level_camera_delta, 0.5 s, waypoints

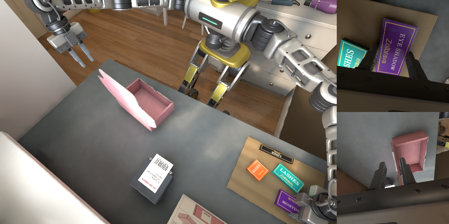R -338 438 486, 23 96 -16, 66 -4 75, 29. L 406 678 -4, 0 100 0, -58 0 -82, 57. Base. Camera 1459, -4 87 49, 100 5 0

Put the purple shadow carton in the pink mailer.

R500500500 L488455510500500500495
